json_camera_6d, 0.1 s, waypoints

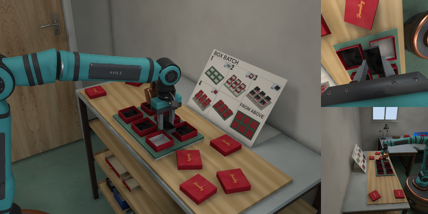R 22 67 1224, 0 86 51, -84 28 -46, 39. Camera 780, 0 -86 -50
{"arm": {"position": [0.022, 0.067, 1.224], "rotation": [0.536, 0.429, -0.727, -0.844, 0.275, -0.460], "gripper": 0.039}}

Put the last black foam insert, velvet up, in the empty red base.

{"arm": {"position": [-0.003, 0.088, 1.209], "rotation": [0.547, 0.426, -0.721, -0.837, 0.276, -0.472], "gripper": 0.035}}
